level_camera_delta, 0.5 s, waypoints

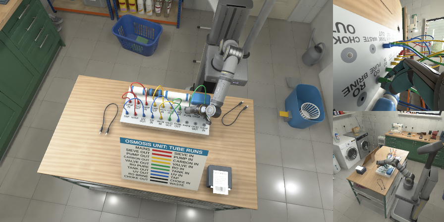R 159 1122 583, -2 81 58, -100 0 -3, 2, tips 12 28 104, 13 48 105, 6 38 53. Base. Camera 1191, 2 89 45, 100 -2 0

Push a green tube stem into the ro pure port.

R503509500500500500498t503526488i506472485m500500500 B500500500
